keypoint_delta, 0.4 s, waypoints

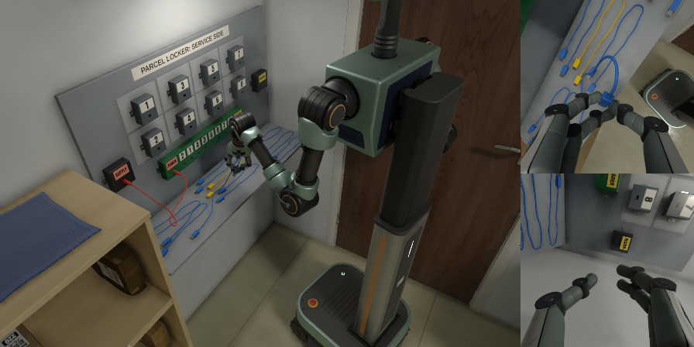R 205 762 1481, -73 14 67, -27 -96 -10, 26, tips 0 -22 145, 12 21 147, -12 21 147. L -134 860 1115, -18 96 20, 98 19 -6, 0, tips 0 10 144, 12 -15 147, -12 4 142. Base. Camera 1849, -3 62 78, 100 5 0

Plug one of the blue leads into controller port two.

R500500500501504500499496499t500500500i500500500m500500500 L500499501501501502501501501t500488494i500518492m500503498 B500500500
